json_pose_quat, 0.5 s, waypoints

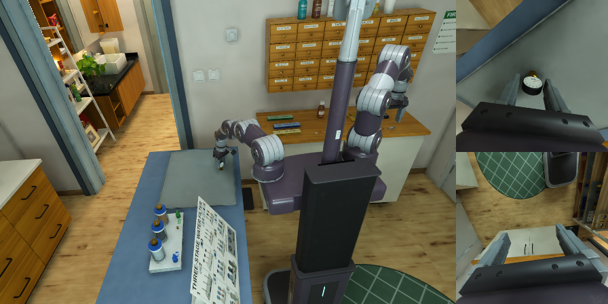R 297 -421 426, 0 0 -100, 0 100 0, 94. L 583 384 51, 7 6 -100, -68 74 0, 49. Base. Camera -752 416 1111, 81 -5 -59, -11 -99 -6
{"right": {"position": [0.297, -0.421, 0.426], "rotation": [0.001, 0.000, -1.000, 0.001], "gripper": 0.094}, "left": {"position": [0.583, 0.384, 0.051], "rotation": [0.045, -0.362, 0.931, 0.017], "gripper": 0.049}, "base": [0.000, 0.000, 0.000]}

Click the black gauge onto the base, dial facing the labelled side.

{"left": {"rotation": [0.046, -0.361, 0.931, 0.021], "gripper": 0.000}}
